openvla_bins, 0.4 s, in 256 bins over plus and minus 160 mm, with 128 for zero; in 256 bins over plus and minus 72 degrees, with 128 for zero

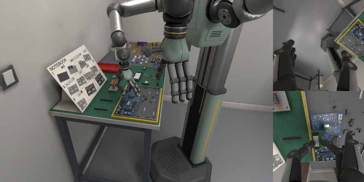R -69 -1 1039, 0 85 53, 98 10 -17, 12, tips 0 -18 144, 23 84 143, 0 12 145, -23 78 145. L 102 -21 536, 0 86 52, -34 -49 81, 126, tips 0 76 145, 23 -74 147, 0 -74 147, -23 -74 147. Base. Camera 620, 0 -85 -52

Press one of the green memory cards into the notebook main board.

121 161 111 128 128 128 0 128 128 128 128 128 128 128 128 128 128 128 128 128 128 128 128 128 128 255 128 128 128 128 128 128 128 128 128 128 128 128 128 128 128
